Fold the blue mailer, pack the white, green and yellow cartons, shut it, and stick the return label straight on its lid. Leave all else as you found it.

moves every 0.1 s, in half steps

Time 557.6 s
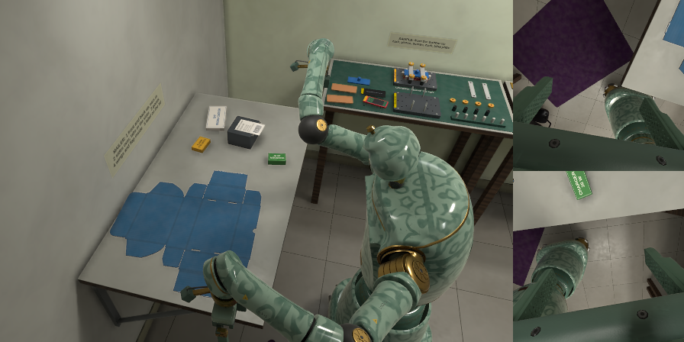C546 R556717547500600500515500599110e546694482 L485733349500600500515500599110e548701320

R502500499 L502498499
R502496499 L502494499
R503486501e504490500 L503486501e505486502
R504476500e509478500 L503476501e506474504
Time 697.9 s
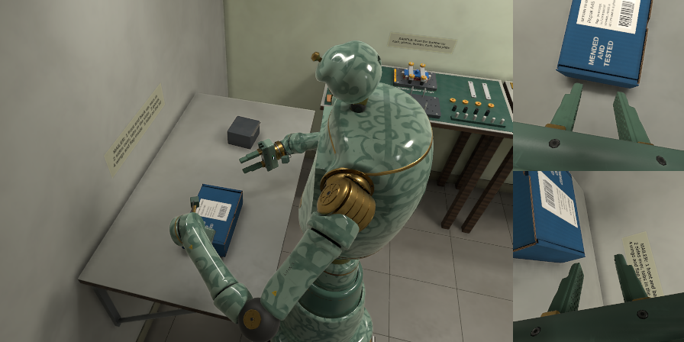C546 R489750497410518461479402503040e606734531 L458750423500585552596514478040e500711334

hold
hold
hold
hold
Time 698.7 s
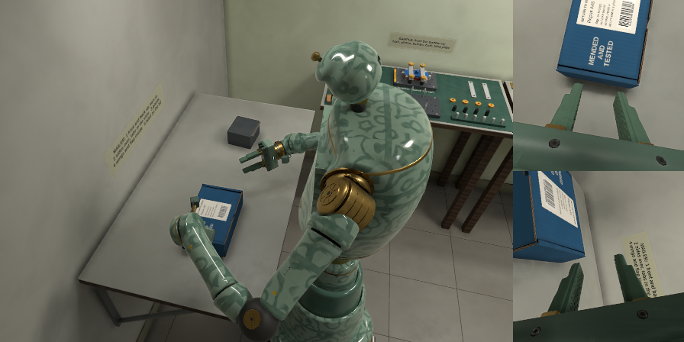C546 R489750498410518461479402503040e606734531 L458750423500585552596514478040e500711334

done
